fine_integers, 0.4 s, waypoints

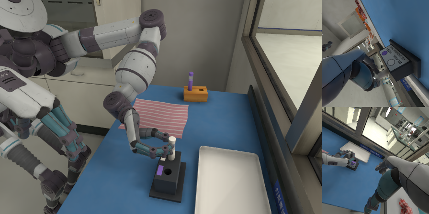R 582 -313 1107, 0 0 -100, 100 0 0, 119, tips 21 -14 152, 34 130 154, 9 130 155. L 778 -96 955, 100 8 -3, -8 100 0, 15, tips 22 -38 153, 34 -74 155, 10 -74 154. Base. Camera 913 -521 1411, -29 77 -57, 94 35 0
58159,-31320,110691,-22218,-22201,4,11900,2131,-1367,15188,3404,13024,15353,887,13021,15453,77775,-9574,95517,-671,16036,596,1511,2166,-3836,15344,3355,-7382,15463,960,-7392,15441,0,0,0

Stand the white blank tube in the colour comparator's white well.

58240,-31263,110645,-22218,-22199,6,11900,2125,-1353,15192,3409,13024,15374,832,13023,15453,77775,-9574,94517,-668,16033,594,8,2352,-5642,14753,3263,-6533,15179,877,-6538,15070,0,-5,-1
